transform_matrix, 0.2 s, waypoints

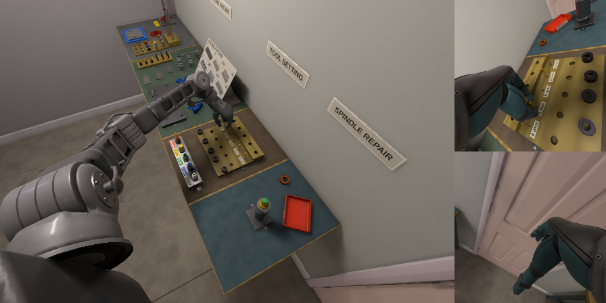R 344 -400 484, 0 0 -100, 100 0 0, 96, tips 15 -12 123, 21 106 124, 4 106 125, -13 107 122. L 452 617 83, 0 0 -100, -70 71 0, 8, tips 15 -30 125, 15 -63 126, 7 -44 74, -10 -40 66. Base. Head 63 56. Camera 192 64 783, 25 50 -83, 89 -45 0
right matrix: -0.001 1.000 -0.001 0.344 1.000 0.001 0.000 -0.400 0.000 -0.001 -1.000 0.484; gripper: 0.096; thumb: 0.015 -0.012 0.123; index: 0.021 0.106 0.124; middle: 0.004 0.106 0.125; ring: -0.013 0.107 0.122
left matrix: -0.709 -0.705 0.001 0.452 -0.705 0.709 -0.001 0.617 0.000 -0.002 -1.000 0.083; gripper: 0.008; thumb: 0.015 -0.030 0.125; index: 0.015 -0.063 0.126; middle: 0.007 -0.044 0.074; ring: -0.010 -0.040 0.066
base: 0.000 0.000 0.000
head: 1.104 0.976

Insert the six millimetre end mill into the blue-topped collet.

right matrix: -0.001 1.000 -0.001 0.344 1.000 0.001 0.001 -0.400 0.001 -0.001 -1.000 0.485
left matrix: -0.709 -0.705 0.001 0.476 -0.705 0.709 -0.001 0.611 0.000 -0.002 -1.000 0.078; ring: -0.010 -0.040 0.065
base: 0.000 0.000 -0.001
